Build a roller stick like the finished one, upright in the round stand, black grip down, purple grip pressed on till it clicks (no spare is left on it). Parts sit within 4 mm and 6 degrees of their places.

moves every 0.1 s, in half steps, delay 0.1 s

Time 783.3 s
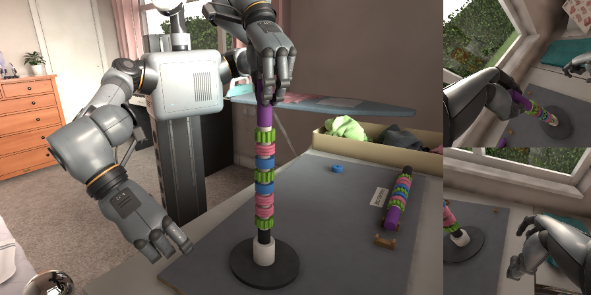C520 R476578349528591531560509420029t517514608i527578609m506544574r487540567e411548434 L518523379498600498468501595018t516472623i525437625m506438624r486457557e541511482

hold
hold
hold
L498500501
L498504501t504467487i499518493m500516492
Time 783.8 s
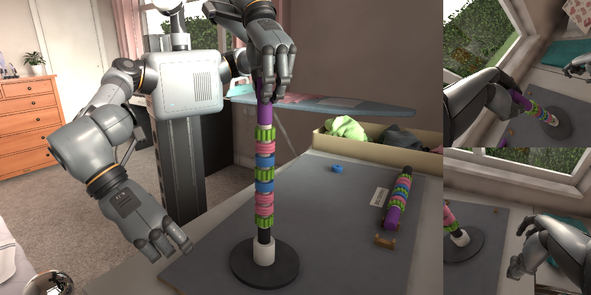C520 R475577349528591531560509420029t517514608i527578609m506544574r487540567e411547434 L518522379498600498468501595018t516472623i525437625m506438624r486457557e541511482

L500504503t501488497i499506498m500506498
L500500503500498500500t500501500i500499500m500499500
L501498502500496500500t500501500i500499500m500499500
L500498500500496500500t500501500i500498500m500498500
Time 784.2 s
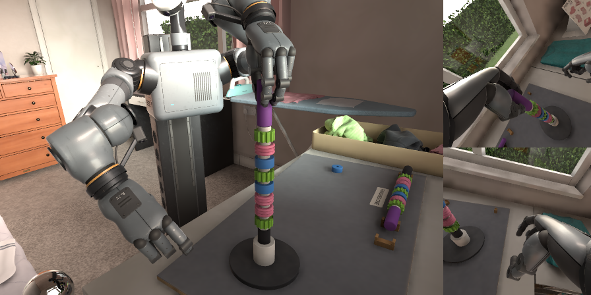C520 R475577349528591531560509420029t517514608i527578609m506544574r487540567e411547434 L518523379498600498467501594021t516474623i525435625m506436625r486457557e541512481

Lt500501500i500498500m500498500
L500500503500498500500t501504499i501495499m500495499r500501501
L500500503t501509499i501490499m500490499r500501505
L501500502500502500500t501511500i501488500m500487500r500503507
